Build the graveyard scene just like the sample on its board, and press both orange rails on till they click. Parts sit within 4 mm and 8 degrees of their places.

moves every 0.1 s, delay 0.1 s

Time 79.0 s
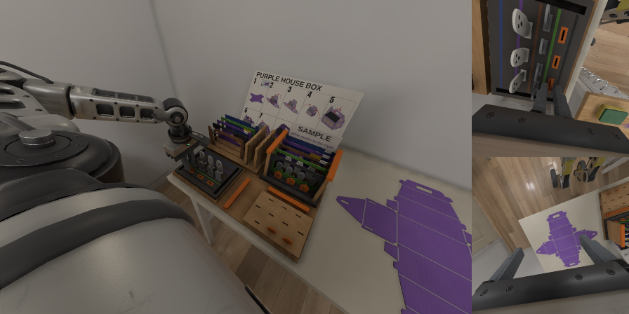C545 R609518228500600500428500569110e588482162 L458609345500600499441499420014e400528312 E543545

L525486479
L535496472
L540501468500500500500
L542501466
L542501465
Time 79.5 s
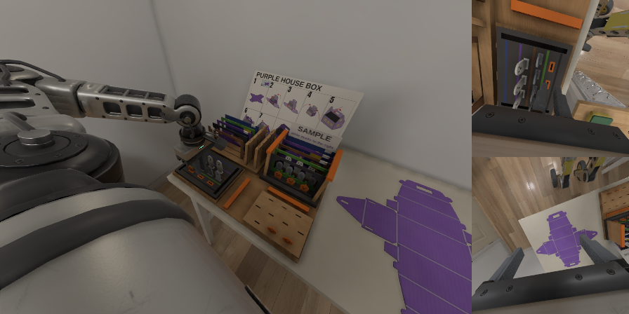C545 R609518228500600500428500569110e588482162 L473603332499600499441499420014e405530318 E543545

L542501465
L541501466e545513532
L541501466e552512530
L542501466
L542502465500500499500
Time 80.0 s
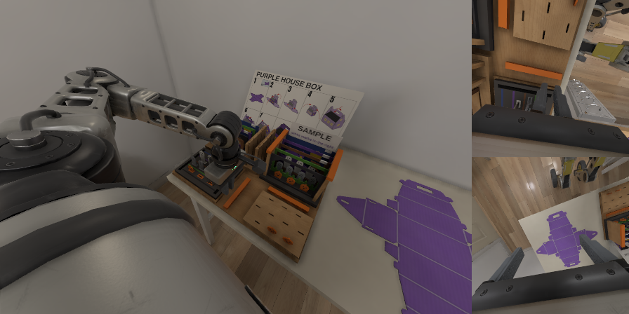C545 R609517228500600500428500569110e588482162 L496603313499600500440499420014e428538335 E543545

L542501466
L541501466
L538502468500500500500
L533503472
L522506482
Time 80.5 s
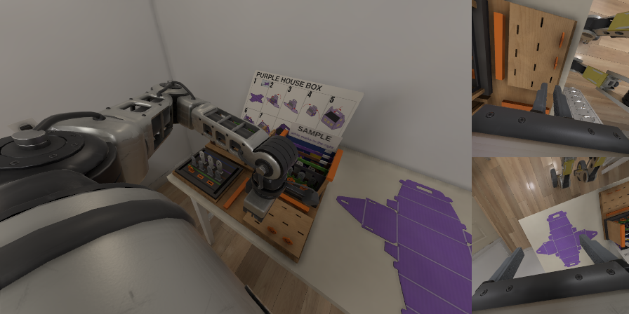C545 R609518228500600500428500569110e588482162 L518604295500600500440500420014e463547341 E543545

L510509491
L503507497
L501502499
hold
L500500500
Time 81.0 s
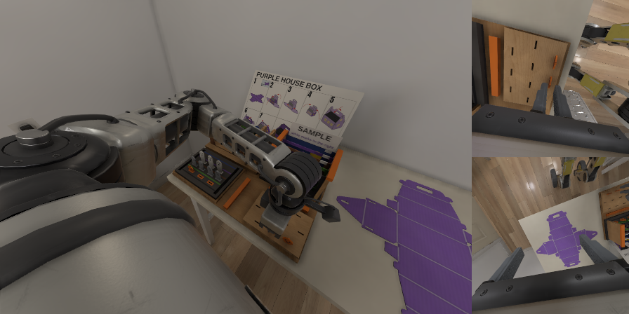C545 R609518228500600500428500569110e588482162 L524607289500600500440500420014e473550339 E543545

L500501501
L500506500
L499512500
L499514500
L500513500
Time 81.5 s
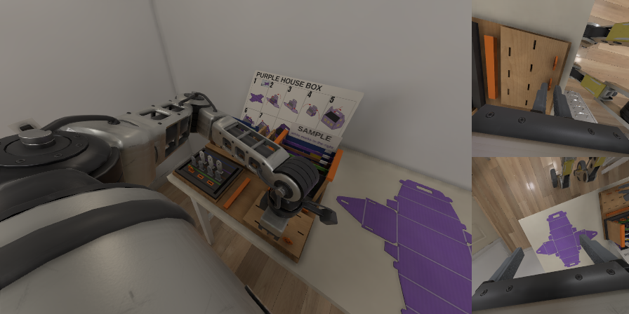C545 R609518228500600500428500569110e588482162 L524610289500600500440500420014e472551339 E543545

L500508500
hold
hold
L500500500500500500486
hold
hold
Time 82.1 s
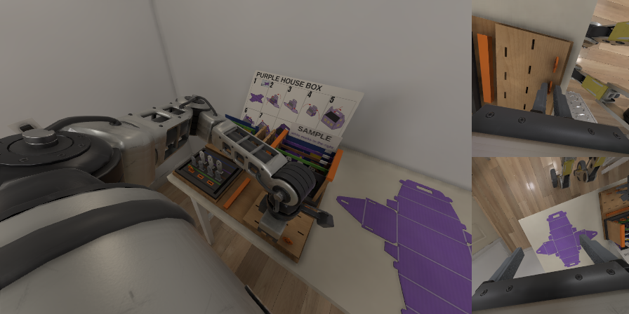C545 R609518228500600500428500569110e588482162 L524613289500600500440500420009e472553339 E543545

hold
L500499499
L500494499
L500487500
L499480500
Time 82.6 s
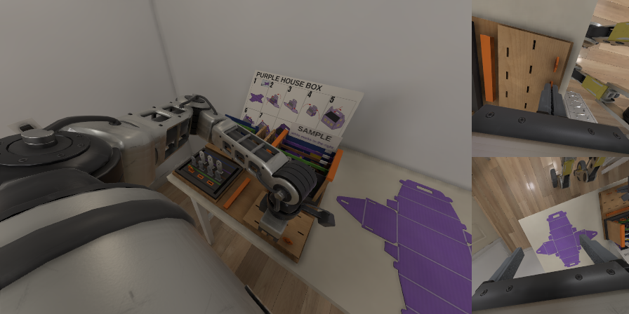C545 R609518228500600500428500569110e588482162 L524611289500600500440500420002e472553339 E543545

L496476503e498484504
L487482512
L476491521499500501500
L466497528498500502500
L462499533498500502500
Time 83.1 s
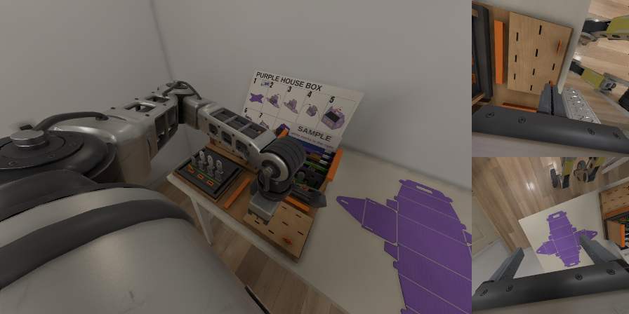C545 R609518228500600500428500569110e588482162 L517603296499600499440498420002e464546341 E543545

L460501534498500502500
L459501534498500502500
L459500534498500502500
L459500535498500502500
L459501535498500501500
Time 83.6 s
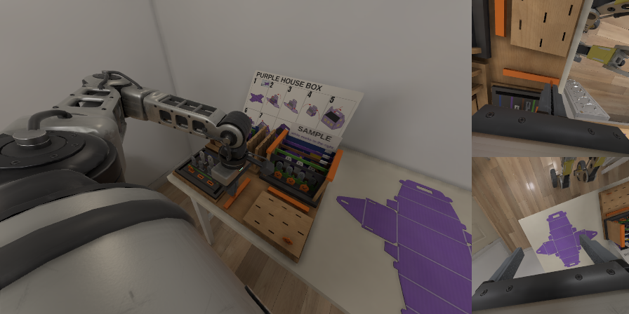C545 R609518228500600500428500569110e588482162 L495603315496600495440493420002e430539336 E543545

L459501534498500502500
L460500534498500502500
L461501533498501502500
L467504528
L476508521499500501500
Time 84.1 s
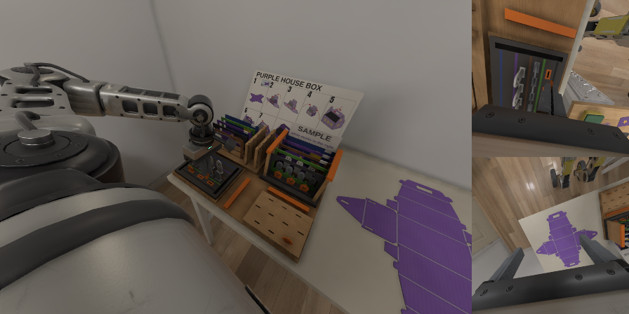C545 R609518228500600500428500569110e588482162 L473603333493599490441488420002e410532322 E543545

L486511512
L494512505
L499508501
hold
hold
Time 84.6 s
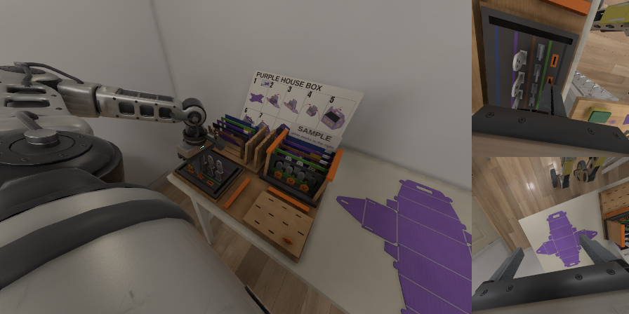C545 R609518228500600500428500569110e588482162 L468608338493599490441487420002e407531320 E543545

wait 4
L500503501
L501505501
L501504501
L501501502
L502501503
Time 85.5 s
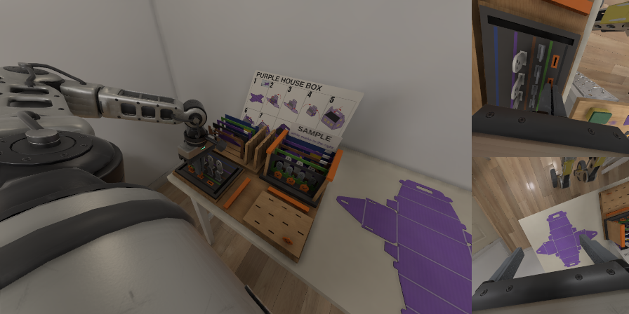C545 R609518228500600500428500569110e588482162 L468609338492599489441487420002e408532321 E543545

L502501503
L501501501502500499500
L501502501503500498500
L499505499506500495500
L498506498509500493500
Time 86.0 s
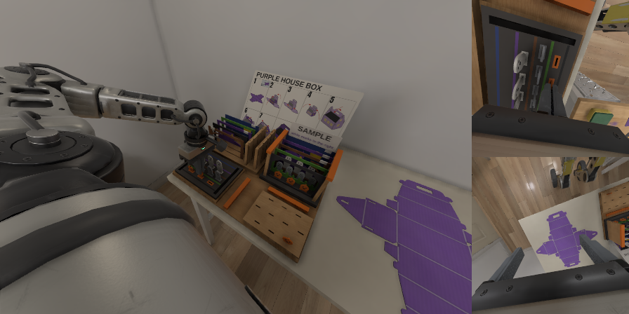C545 R609518228500600500428500569110e588482162 L468610339493599491441489420002e408532321 E543545

L499503499507500495500
L500501499
hold
hold
L500500500500500500512
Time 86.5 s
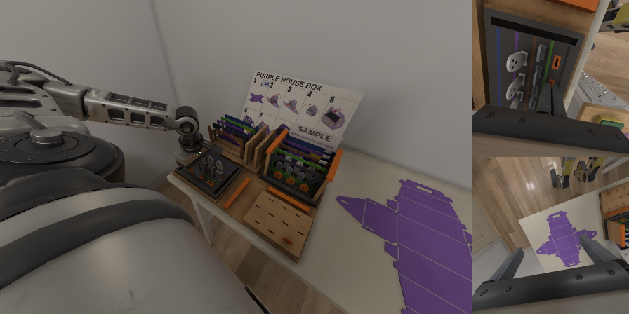C545 R609518228500600500428500569110e588482162 L468612338500600500440500420002e404530317 E543545

hold
hold
hold
L500499500
L500493500
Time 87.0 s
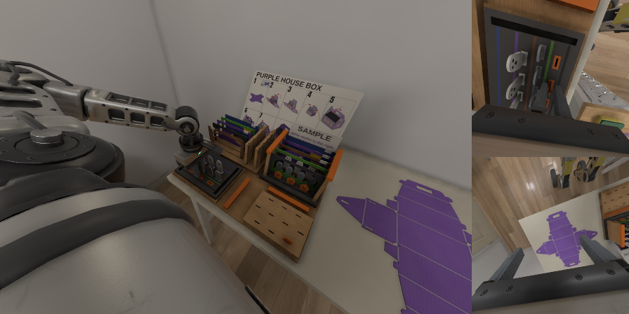C545 R609518228500600500428500569110e588482162 L468612338500600500440500420014e404530317 E543545

L501486499
L506481494
L514479489
L525486480
L535495472
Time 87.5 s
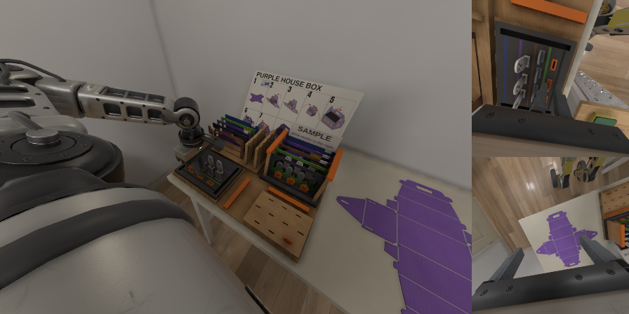C545 R609518228500600500428500569110e588482162 L471604335500600500440500420014e404529316 E543545

L540500467
L541502465e537515532
L541502465e546513532
L542501466e552515530
L542501466e556516526
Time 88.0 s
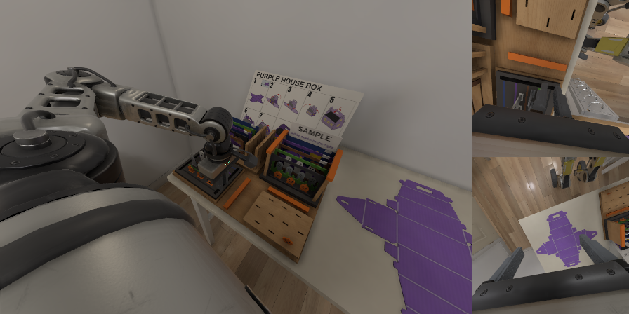C545 R609518228500600500428500569110e588482162 L492603318500600500440500420014e422537332 E543545

L541501465
L541501466
L542501466
L542501465
L541502465
